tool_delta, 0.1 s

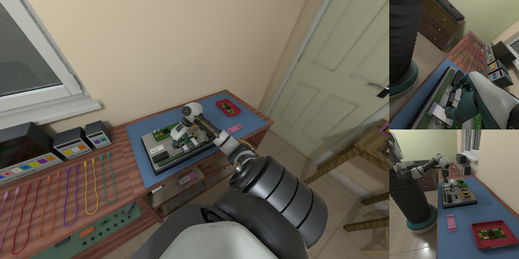R -80 594 446, 0 100 0, -84 0 -55, 29, tips 15 17 124, 15 77 126, 7 44 66, -10 41 58, -21 40 53. Base. Head -46 46. Camera 713, 0 72 69, 100 0 0

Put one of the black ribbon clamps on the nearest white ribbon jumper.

R489470508500500505485t500509499i501490499m500500498r500500499l500500499
